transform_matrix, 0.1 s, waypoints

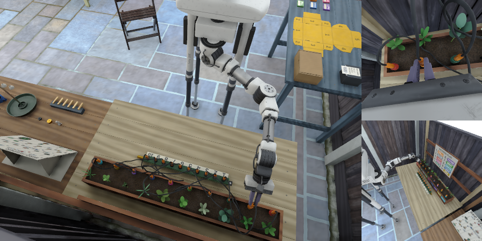R 916 355 169, 65 5 -76, 8 -100 1, 12. Base. Camera 1146 114 1151, -48 -16 -86, -29 96 -2
matrix: 0.758 0.085 0.646 0.916 0.072 -0.996 0.046 0.355 0.648 0.012 -0.762 0.169; gripper: 0.012
base: 0.000 0.000 0.000

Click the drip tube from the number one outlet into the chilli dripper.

matrix: 0.759 0.084 0.646 0.916 0.072 -0.996 0.046 0.355 0.647 0.012 -0.762 0.161; gripper: 0.000
base: 0.001 0.000 -0.001
